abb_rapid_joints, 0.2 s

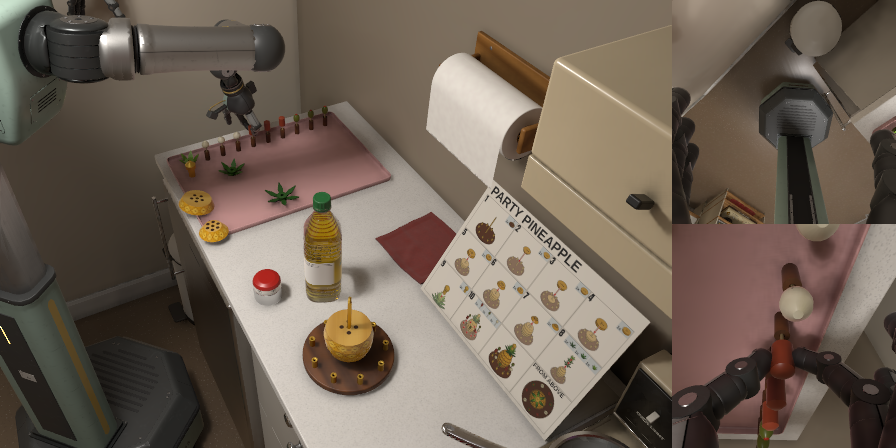R joints 76 52 -99 100 -66 -27 74, 545 -320 67, 24 -12 -96, 49 87 2, 12, tips 0 -17 145, 23 78 145, 0 13 146, -23 78 145. L joints 123 19 -124 92 -66 30 -110, 570 125 308, 0 0 -100, 0 -100 0, 126, tips 0 76 145, 23 -74 147, 0 -74 147, -23 -74 147. Torso joints 921. Base. Camera -814 -1051 1113, 69 24 -68, 33 -94 0
T_ROB_R: MoveAbsJ [75.8,52.5,-98.9,100.3,-66.1,-27.2,74.1], vmax, fine, tool0;
T_ROB_R: g_MoveTo 11.8;
T_ROB_R: Set_thumb [0.0,-16.7,144.5];
T_ROB_R: Set_index [23.0,77.6,144.9];
T_ROB_R: Set_middle [0.0,12.7,145.8];
T_ROB_R: Set_ring [-23.0,77.6,145.1];
T_ROB_L: MoveAbsJ [122.7,19.3,-124.2,92.4,-66.5,29.6,-109.9], vmax, fine, tool0;
T_ROB_L: g_MoveTo 126.1;
T_ROB_L: Set_thumb [0.0,75.8,144.9];
T_ROB_L: Set_index [23.0,-74.1,146.5];
T_ROB_L: Set_middle [0.0,-74.1,146.5];
T_ROB_L: Set_ring [-23.0,-74.1,146.5];
Set_torso [920.7];
Set_base [0.0,0.0,0.0];

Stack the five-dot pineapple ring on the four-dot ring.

T_ROB_R: MoveAbsJ [75.7,52.5,-98.9,100.1,-66.0,-27.2,73.9], vmax, fine, tool0;
T_ROB_R: g_MoveTo 13.7;
T_ROB_R: Set_thumb [0.0,-17.8,144.6];
T_ROB_R: Set_index [23.0,78.1,144.8];
T_ROB_R: Set_middle [0.0,13.9,145.9];
T_ROB_R: Set_ring [-23.0,78.3,145.2];
Set_base [-0.1,0.0,0.0];
